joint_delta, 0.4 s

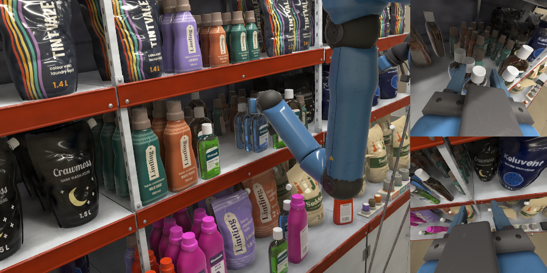R joints 13 16 137 32 -105 -18, 546 -209 569, 72 35 -60, 44 -90 0, 57. L joints 11 -3 130 31 -60 -26, 574 214 515, 92 -27 -28, -28 -96 -1, 57. Torso joints 819. Base. Camera -627 782 810, 92 -27 -28, -31 -95 -8

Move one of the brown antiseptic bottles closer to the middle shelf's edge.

R500500501500499500500 L521473531522488490500 B500500500
